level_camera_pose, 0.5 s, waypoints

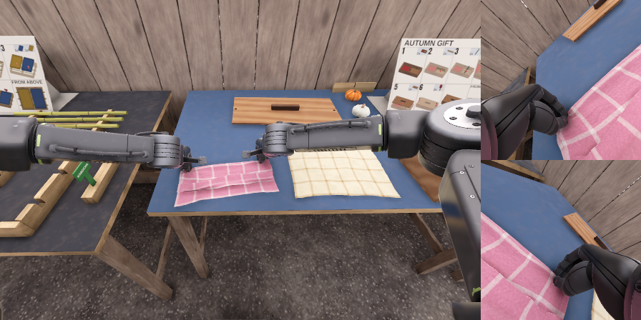R 68 471 453, 0 100 3, -11 -3 99, 0, tips 13 36 102, 18 48 104, 3 48 104, -11 46 102, -24 47 92. L -166 471 415, 0 100 3, 12 3 -99, 0, tips 12 -38 102, 17 -45 104, 3 -47 104, -11 -43 103, -23 -45 92. Base. Head 0 46. Camera 483, 0 72 69, 100 0 0
R517618363500600503489497599000t500500500i500500500m500500500r500500500l500500500 L459618354500600503512503401000t500500500i500500500m500500500r500500500l500500500 B500500500 E500500

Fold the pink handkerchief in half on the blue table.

R517611364500600505490495599000t501504498i500496499r500499500 L458610355500600505510505401000t500503502i501501501m500502501r500505500l500505500
